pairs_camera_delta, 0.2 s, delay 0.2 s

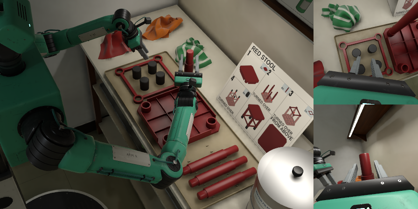R 135 -191 1765, 7 -94 33, 100 6 -6, 52. L -50 -226 1908, 46 60 65, 4 72 -69, 32. Base. Camera 1378, 0 -69 -73

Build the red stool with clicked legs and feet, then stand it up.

R: position x=+1 y=+47 z=-50 rotation rx=-2.1 ry=-0.1 rz=+2.3 | L: position x=+0 y=+0 z=+0 rotation rx=+0.1 ry=+0.0 rz=+0.0 | base forward=+0 left=+0 turn_left=+0.0
